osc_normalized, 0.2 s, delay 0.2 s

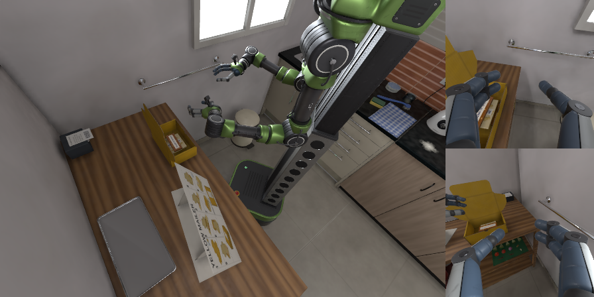R 491 -94 1126, 77 56 -31, 59 -81 0, 50, tips 0 -34 145, 12 33 147, -12 33 146. L 499 162 1109, 82 -44 -37, -47 -88 0, 64, tips 0 41 145, 12 -40 146, -12 -40 147. Base. Camera 184 860 1834, 12 -57 -81, -93 -35 11

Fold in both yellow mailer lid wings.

[0.000, -0.003, 0.000, 0.000, 0.000, 0.000, 0.21, 0.000, 0.000, 0.000, 0.000, 0.000, 0.000, 0.000, 0.000, 0.000, 0.000, -0.003, 0.000, 0.000, 0.000, 0.000, -0.02, 0.000, 0.000, 0.000, 0.000, 0.000, 0.000, 0.000, 0.000, 0.000, 0.134, -0.255, 0.206]
